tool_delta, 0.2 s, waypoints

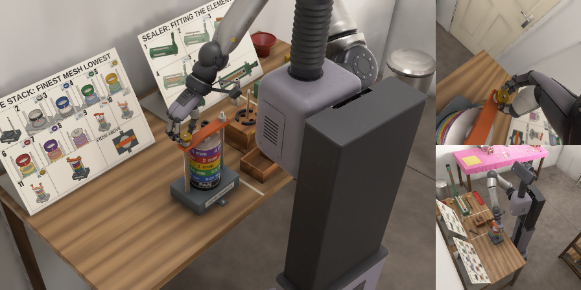R -75 821 984, 0 100 0, -78 0 -63, 22, tips 7 21 104, 21 56 106, 5 55 105, -8 36 47. Base. Camera 1054, 0 65 76, 100 -1 0

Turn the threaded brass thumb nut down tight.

R501500501500500500505t501497500i499503500m500503500r500499501 B500500500
